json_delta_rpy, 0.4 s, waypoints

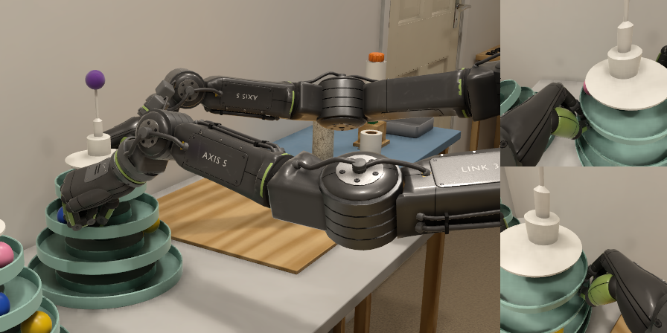R 737 -176 116, 11 39 -92, 99 -1 11, 0, tips 14 40 123, 18 51 126, 6 44 68, -10 42 60, -22 41 54. L 729 -29 117, 13 -39 -91, -99 -8 -10, 0, tips 15 -38 124, 17 -49 125, 6 -44 70, -10 -41 62, -21 -39 56. Base. Camera 462 1010 543, 3 -95 -30, -100 -3 1

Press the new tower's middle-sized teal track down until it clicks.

{"right": {"position": {"x": 0.1, "y": 0.3, "z": -1.7}, "thumb": {"thumb_x": 2.8, "thumb_y": 18.7, "thumb_z": -8.3}, "index": {"index_x": 4.0, "index_y": -18.8, "index_z": -9.6}, "middle": {"middle_x": 0.0, "middle_y": 0.0, "middle_z": -0.5}, "ring": {"ring_x": -0.1, "ring_y": 0.1, "ring_z": -1.0}, "little": {"little_x": 0.4, "little_y": -0.2, "little_z": 0.2}}, "left": {"position": {"x": -0.4, "y": -0.5, "z": -1.8}, "thumb": {"thumb_x": 0.1, "thumb_y": -4.4, "thumb_z": -0.9}, "index": {"index_x": 1.0, "index_y": 0.0, "index_z": 0.0}, "middle": {"middle_x": 0.0, "middle_y": 0.0, "middle_z": -0.3}, "ring": {"ring_x": 0.0, "ring_y": 0.0, "ring_z": 0.3}, "little": {"little_x": 0.3, "little_y": -0.4, "little_z": -0.3}}, "base": {"forward": 0.0, "left": 0.1, "turn_left": 0.0}}
